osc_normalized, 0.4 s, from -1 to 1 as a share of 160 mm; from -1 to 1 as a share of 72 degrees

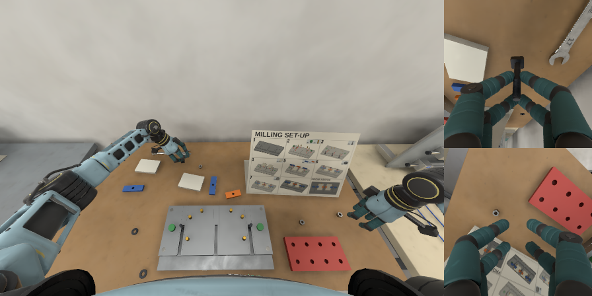R 271 -450 159, 0 0 -100, -57 82 0, 22, tips 19 -19 131, 19 19 131, -19 19 131, -19 -19 131. L 574 186 81, 7 -43 -90, 99 15 0, 5, tips 19 9 131, 19 -12 131, -19 -6 129, -19 6 129. Base. Head 0 50. Camera 130 -1 668, 64 0 -76, 0 -100 0

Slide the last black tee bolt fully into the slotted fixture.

[0.000, 0.000, 0.000, 0.000, 0.000, 0.000, 0.60, 0.000, 0.000, 0.000, 0.000, 0.000, 0.000, 0.000, 0.000, 0.000, 0.000, 0.000, 0.000, 0.000, 0.000, 0.000, 0.000, 0.000, 0.000, 1.00, 0.000, 0.000, 0.000, 0.000, -0.009, 0.000, 0.000, 0.000, 0.000, 0.000, 0.000, 0.000, 0.000, 0.000, 0.000, 0.000, 0.000]
